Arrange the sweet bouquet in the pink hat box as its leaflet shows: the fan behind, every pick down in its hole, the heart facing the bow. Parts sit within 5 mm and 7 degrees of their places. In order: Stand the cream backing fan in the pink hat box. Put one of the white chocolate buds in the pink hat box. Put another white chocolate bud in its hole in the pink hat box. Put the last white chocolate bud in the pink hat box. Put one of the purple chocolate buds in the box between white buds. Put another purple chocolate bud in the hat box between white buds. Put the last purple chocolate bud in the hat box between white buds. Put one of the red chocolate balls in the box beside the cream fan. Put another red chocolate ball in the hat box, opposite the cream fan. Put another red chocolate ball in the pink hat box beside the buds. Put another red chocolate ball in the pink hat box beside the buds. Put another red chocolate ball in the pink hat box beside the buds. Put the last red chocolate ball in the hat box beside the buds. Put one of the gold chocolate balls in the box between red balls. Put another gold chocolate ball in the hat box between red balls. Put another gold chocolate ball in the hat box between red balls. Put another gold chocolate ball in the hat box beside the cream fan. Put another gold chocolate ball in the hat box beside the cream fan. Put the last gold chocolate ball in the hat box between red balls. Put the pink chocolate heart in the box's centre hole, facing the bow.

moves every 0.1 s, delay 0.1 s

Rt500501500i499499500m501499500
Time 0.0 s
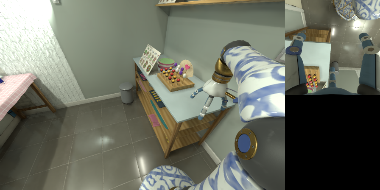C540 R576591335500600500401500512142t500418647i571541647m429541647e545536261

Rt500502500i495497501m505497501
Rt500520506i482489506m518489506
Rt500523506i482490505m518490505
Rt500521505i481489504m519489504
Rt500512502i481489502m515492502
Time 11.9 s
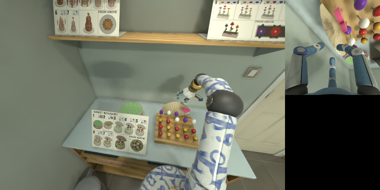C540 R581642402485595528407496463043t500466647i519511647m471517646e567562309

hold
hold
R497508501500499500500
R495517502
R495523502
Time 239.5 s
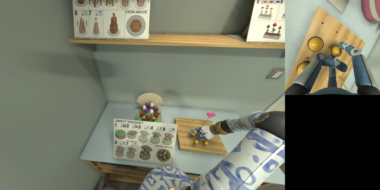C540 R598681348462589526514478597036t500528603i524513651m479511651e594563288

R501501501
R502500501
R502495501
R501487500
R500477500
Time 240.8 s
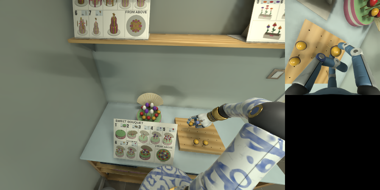C540 R586658360462589525514478597036t500528603i523512651m479510651e578553288

R461483537
R461483538501500501500
R461483538
R461484538
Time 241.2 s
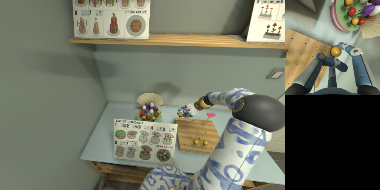C540 R570651376462589525514478597036t500528603i523512651m479510651e572553295

R461484538
R461484538
R461485538
R461487538
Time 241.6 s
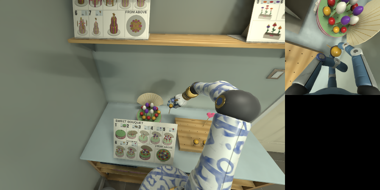C540 R555645390461589525514479597036t500528603i523512651m479510651e566555302

R461490538
R463496536
R467503532501500500500
R475513524
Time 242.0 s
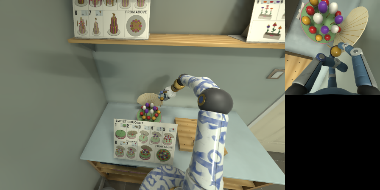C540 R537641407461589525514479597036t500528602i523512651m479510651e557564314

R483520516
R491521509
R497518503
R500510500
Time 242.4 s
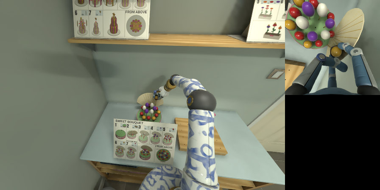C540 R531649413461589526514478597036t500528603i523512651m479510651e555570319

hold
R500500500
hold
R500501500
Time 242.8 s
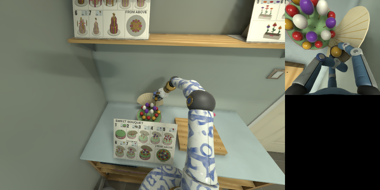C540 R531651413461588526514478596036t500528603i523512651m479510651e556570320

R496504500499500500500
R492508501
R492513501
R496515500
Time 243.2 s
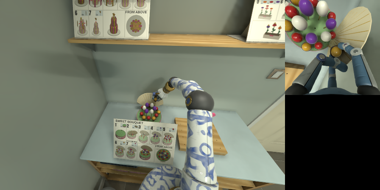C540 R529653414461589525514479597036t500528603i523512651m479510651e555572321

R499514499
R500511500
hold
R500502500
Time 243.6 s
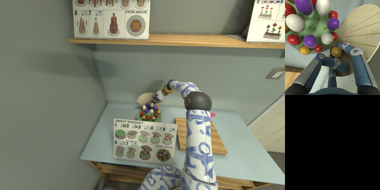C540 R528658413461589525514479597036t500528603i523512651m479510651e555573322

hold
hold
R500501499
R500503499
R500504500
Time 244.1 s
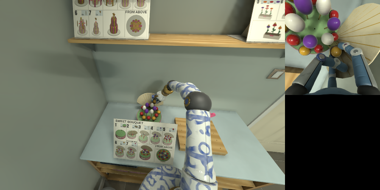C540 R528659413461589525514479597036t500528603i523512651m479510651e555574322

R500505500
R500506499
R500506499
R500506500
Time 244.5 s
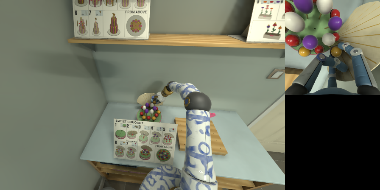C540 R528661413461589525514479597036t500528603i523512651m479510651e555574323

R500506500
R500505500499500499500
R500505500
R500505500
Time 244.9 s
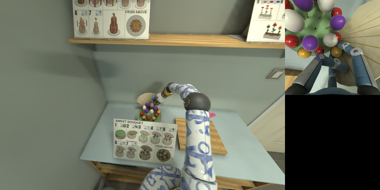C540 R528664413462589525514479597036t500528603i523512651m479510651e555575323

R500506500
R500506500
R500506500
R500505500
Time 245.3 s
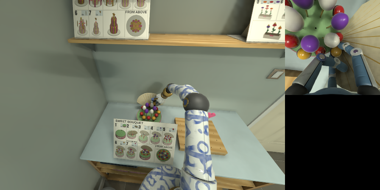C540 R528666413462589524514480597036t500528603i523512651m479510651e555577324

R500505499
R500506500
R500506500
R500504500
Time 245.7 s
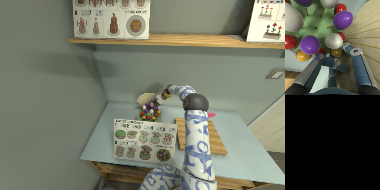C540 R528669413462589524514480597036t500528603i523512651m479510651e555578325

hold
hold
Ri503502500m497502500
Ri506504500m494503500
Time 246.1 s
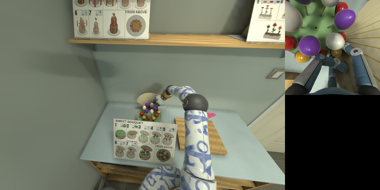C540 R528670413462589524514479597036t500528603i523512651m478510651e555578325

hold
Ri505503500m496503500
Ri501501499m497503499
Ri502501499m497503499
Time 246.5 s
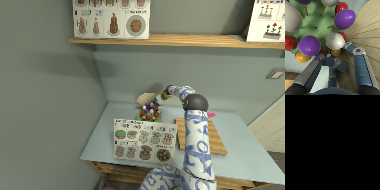C540 R528670413462589524514480597045t500528603i529516651m473514651e555578325

Ri502501499m496503499
Ri503502499m497503499
Ri502502499m497502499
Ri501502499m499502499
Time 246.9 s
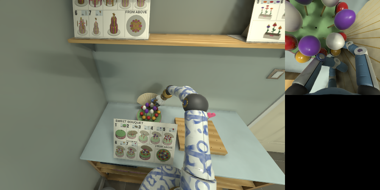C540 R528670413462589524514480597050t500528603i531517649m469517649e555578325

Ri500501499m500501499
Ri500500499m501500499
R500498500i499499499m501500499
R500491500i499499498m501499498
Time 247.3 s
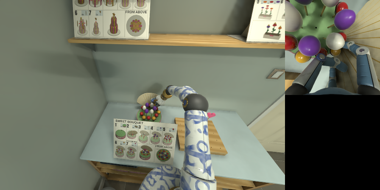C540 R528670413462589524514480597050t500528603i531518648m470518648e555578325

R501483499i499499498
R503476497
R508474492499501499500
R516477483497503497500
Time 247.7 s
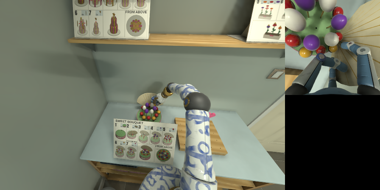C540 R530661412463590524515480597048t500528603i529517646m470517647e555573322

R524483474496504496500
R531489467494505494500
R536493462493507492500
R538496459492509491500
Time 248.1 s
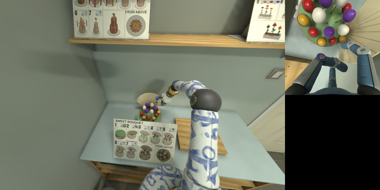C540 R542656399472594521521485597048t500528603i530517646m470517647e556562313

R539498458492510490500
R540499458492510489500
R540500458491511488500
R539500458492512487500
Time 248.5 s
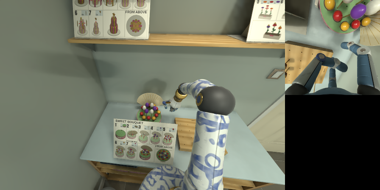C540 R559655382488598514533490594048t500528603i530517646m470517647e554553303

R538501459492512486500
R539501458493512486500
R539501458493511486500
R539501459494511487500
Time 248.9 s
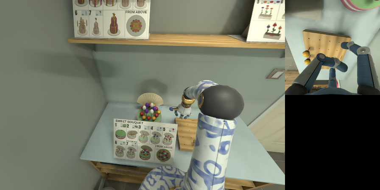C540 R575656364508599506547491588048t500528603i530517646m470517647e550548296

R540502459495511487500
R540504458496510487500
R539506459496509487500
R537510461497508489500
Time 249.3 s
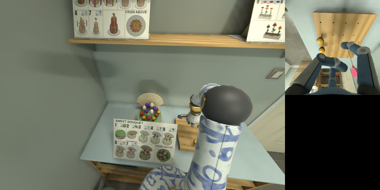C540 R592657347525597498557487581048t500528603i530517646m470517647e548545292

R535513464498507491500
R530517470498505493500
R523521478499503495500
R515521488
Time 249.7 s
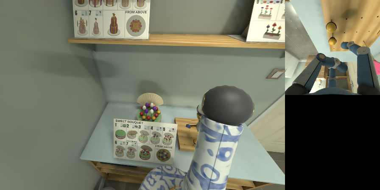C540 R604663335534594494562483577048t500528603i530517646m470517647e549545292

R509517493
R503510497
hold
hold
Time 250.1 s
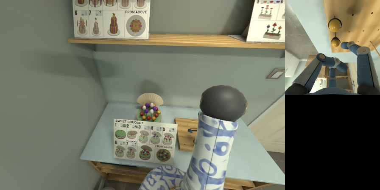C540 R607669333535593494562482576048t500528603i530517646m470517647e551548297

hold
R503507499500501500500
R505516499
R506522499
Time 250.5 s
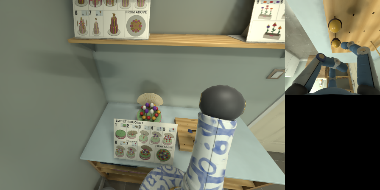C540 R608672333535593493563482576048t500528603i530517646m470517647e552550299

R505523499
R504519499
R503514499500500500500
R501507499
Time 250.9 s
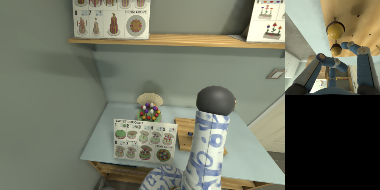C540 R610680332535593493563482576048t500528603i530517646m470517647e554555305

hold
R500500500
hold
Ri495497501m505497501
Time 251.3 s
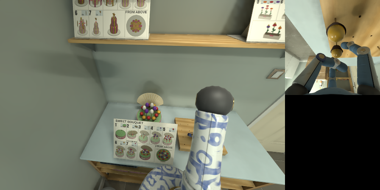C540 R610681332535593493563482576048t500528603i530517646m470517647e554555306

Ri496498501m504498501
Ri496498501m504498501
Ri496498501m504498501
Ri496498501m504498501
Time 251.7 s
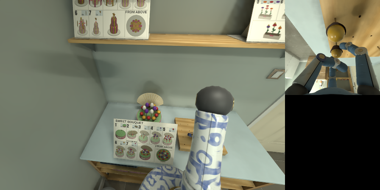C540 R610681332535593493563482576042t500528603i526515648m475515648e554555306

Ri496498501m504498501
Ri496498501m504498501
Ri496498501m505497500
Ri496498501m506497500
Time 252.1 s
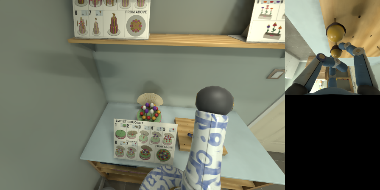C540 R610681332535593493563482576038t500528603i524514649m478513649e554555306

Ri495498501m506496499
Ri494498500m507496499
Ri493498499
Rm506498498
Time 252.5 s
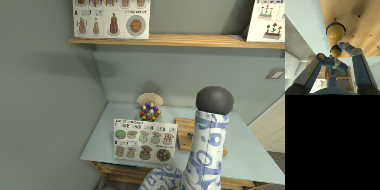C540 R610681332535593493563482576037t500528603i524513651m480511650e554555305

hold
R501500500
hold
R501494500
R501487500
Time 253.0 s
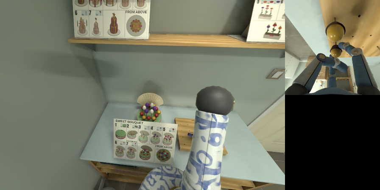C540 R610680332535593493563482576036t500528603i524513651m480510650e554555305

R501477500
R500470501
R497462502
R493458505
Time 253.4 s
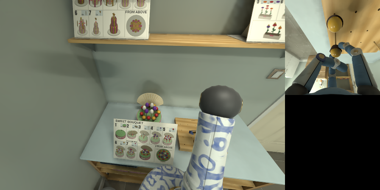C540 R610670332535594494563482576036t500528603i524513651m480510650e552548296

R485458513499498500500
R476462520499496500500m506500498
R468467527499494500500
R463473530500494500500
